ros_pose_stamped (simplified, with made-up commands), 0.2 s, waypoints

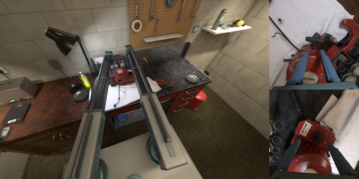R 924 -262 190, 2 0 -100, -97 -26 -1, 80. L 861 -49 190, 0 2 -100, 80 60 1, 36. Camera 36 -25 886, 60 -20 -77, -32 -95 0
right_pose: {position: {x: 0.9242, y: -0.2624, z: 0.1899}, orientation: {x: -0.794, y: 0.608, z: -0.008, w: 0.003}}
right_gripper: {position: 0.0795}
left_pose: {position: {x: 0.8615, y: -0.0488, z: 0.1901}, orientation: {x: -0.449, y: -0.893, z: -0.009, w: 0.006}}
left_gripper: {position: 0.0358}

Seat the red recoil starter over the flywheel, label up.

right_pose: {position: {x: 0.9242, y: -0.2622, z: 0.1934}, orientation: {x: -0.795, y: 0.606, z: -0.005, w: 0.009}}
left_pose: {position: {x: 0.8615, y: -0.0489, z: 0.1936}, orientation: {x: -0.449, y: -0.893, z: -0.010, w: 0.006}}
